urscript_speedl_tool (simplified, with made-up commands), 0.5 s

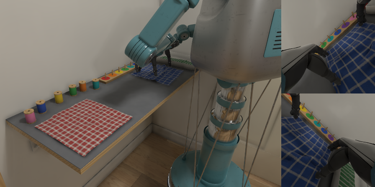R 146 428 1223, 0 100 0, -85 0 52, 92, tips 15 -7 124, 21 100 126, 4 101 126. L 48 425 1060, 0 100 0, 86 0 -51, 92, tips 16 6 125, 21 -100 126, 4 -102 125. Base. Camera 461, 1 47 88, 100 -3 0

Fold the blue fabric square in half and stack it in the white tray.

right: speedl(in_tool([0.002, -0.033, 0.032, 0.00, 0.00, -0.05]), a=5)
right: rq_move(11)
right: set_thumb([0.000, 0.002, 0.000])
right: set_index([0.000, -0.001, -0.002])
right: set_middle([0.000, 0.000, 0.002])
left: speedl(in_tool([-0.004, 0.043, 0.033, 0.00, 0.00, -0.04]), a=5)
left: rq_move(12)
left: set_thumb([-0.002, 0.014, -0.003])
left: set_index([0.000, -0.009, -0.002])
left: set_middle([0.000, -0.003, 0.000])
set_base([0.000, 0.000, 0.000])
